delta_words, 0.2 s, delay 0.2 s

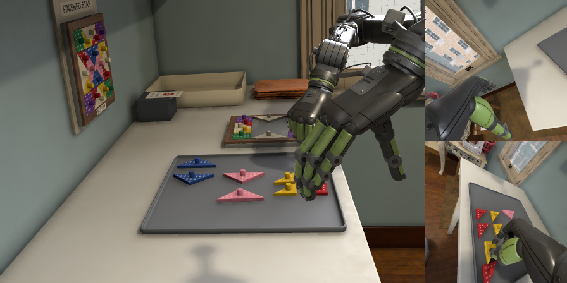R 198 409 1056, 0 100 0, -69 0 -73, 1, tips 15 35 124, 16 58 126, 7 44 68, -9 40 60, -21 39 54. L 149 252 550, 0 100 0, 99 0 11, 96, tips 15 12 123, 21 -106 124, 4 -106 125, -13 -107 122, -28 -104 102. Base. Camera 1223, -3 33 94, 100 8 0

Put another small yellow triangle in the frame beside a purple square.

R left 20 up 28 away 78 cw 18 close 1t500507498i501493498m500500498r499502498l500501498 L right 0 tipaway 0
